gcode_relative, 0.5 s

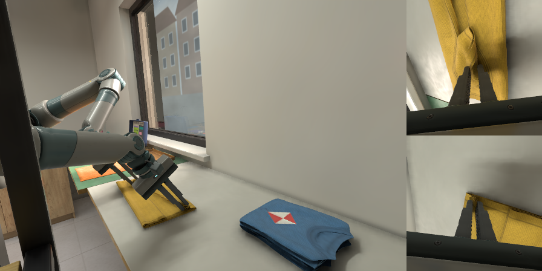R 710 -282 25, 53 20 -82, -78 -27 -57, 9. L 535 -17 32, 54 20 -82, -77 -27 -57, 16. Base. Camera 657 -916 353, 21 96 -17, 97 -22 -6

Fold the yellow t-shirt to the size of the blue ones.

T1 G91 G1 X6.1 Y1.8 Z5.3 A0.0 B0.1 C0.0 S30.4
T2 G91 G1 X6.2 Y1.4 Z4.4 A0.0 B0.0 C0.0 S30.0
